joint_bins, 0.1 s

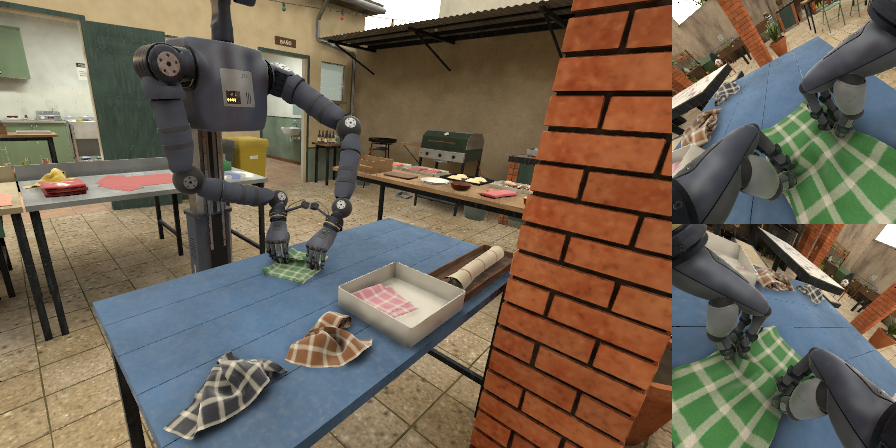R joints 2 -4 -67 72 -37 -91 128, 308 29 17, 16 7 -99, 59 -80 4, 4, tips 16 36 126, 21 52 126, 4 57 125, -13 49 122, -28 50 109. L joints 61 20 -131 67 -11 19 77, 401 62 18, -15 -5 -99, -11 99 -4, 5, tips 16 -32 125, 21 -48 125, 4 -55 126, -13 -47 122, -28 -49 110. Torso joints 923. Base. Camera 1106 -740 529, -57 75 -32, 79 62 4

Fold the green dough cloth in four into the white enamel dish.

128 128 128 128 128 128 128 0 130 137 121 128 122 124 128 125 127 128 128 128 128 128 128 128 127 128 127 128 128 128 0 130 118 121 127 133 125 128 131 126 128 128 128 128 128 128 128 128 128 128
